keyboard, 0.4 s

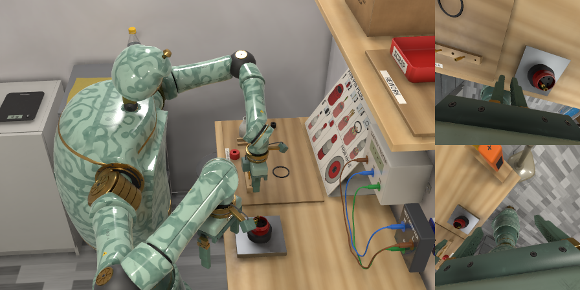R -10 904 758, 0 100 0, -55 0 -84, 110. L 99 1092 1151, -1 100 1, 12 1 -99, 14. Base. Camera 1216, -1 63 78, 100 2 0

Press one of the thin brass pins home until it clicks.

L> d3 f3 s69 q13
